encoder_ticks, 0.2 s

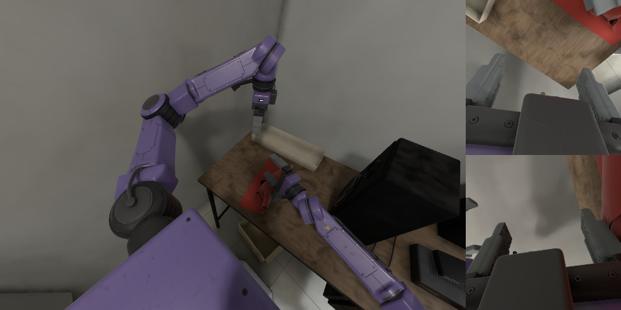R joints 55 16 97 93 19 4 -47, 473 215 97, 28 96 -8, -15 -3 -99, 91. L joints 97 61 106 96 37 147 101, 498 325 249, 0 0 -100, -83 -56 0, 94. Torso joints 603. Base. Camera 104 54 596, 46 47 -75, 71 -70 0
2679,2235,3148,3111,2267,2092,1517,91,3155,2740,3257,3137,2465,3722,3202,94,603,0,0,2048

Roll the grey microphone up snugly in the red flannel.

2644,2175,3172,3058,2239,2100,1502,94,3156,2739,3256,3133,2465,3722,3200,94,603,0,0,2048
